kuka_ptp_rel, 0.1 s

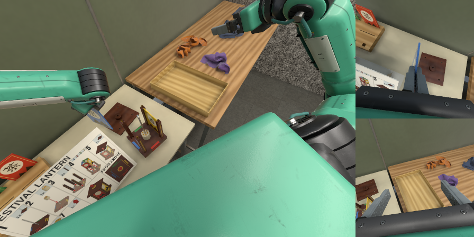R joints 17 71 22 142 -115 89 26, 469 -399 593, 85 0 -53, 14 -97 22, 110. L joints 102 22 -113 113 -116 95 134, 577 120 355, 48 41 -78, 65 -76 0, 3. Torso joints 783. Base. Camera 117 -34 800, 47 -25 -84, -46 -89 0

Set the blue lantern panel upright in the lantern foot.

R: PTP_REL {A1 0.02, A2 0.02, A3 -0.05, A4 0.01, A5 -0.01, A6 -0.02, A7 0.03}
L: PTP_REL {A1 0.37, A2 -1.61, A3 0.95, A4 2.10, A5 -0.24, A6 0.23, A7 -0.45}
L: GRIP(0.1)
